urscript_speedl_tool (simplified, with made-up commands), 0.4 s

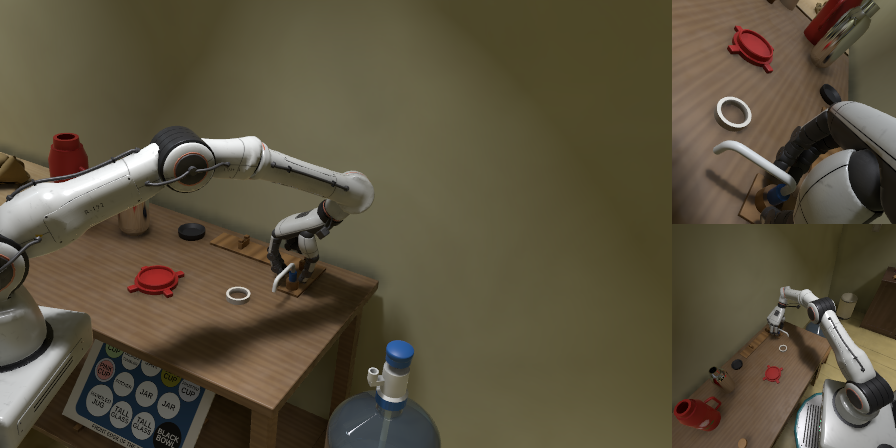R -22 825 1306, 3 100 5, -89 1 45, 34, tips 22 38 176, 34 94 178, 9 94 178, -14 57 94, -30 56 84. Base. Camera 877, 5 46 89, 99 -10 0

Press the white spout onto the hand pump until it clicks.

speedl(in_tool([-0.001, 0.002, 0.001, 0.00, 0.00, 0.00]), a=5)
rq_move(200)
set_thumb([0.000, 0.000, 0.004])
set_index([0.002, -0.006, 0.004])
set_middle([0.001, -0.003, 0.004])
set_ring([0.000, 0.000, 0.005])
set_little([-0.001, 0.000, 0.003])
set_base([0.000, 0.000, 0.000])
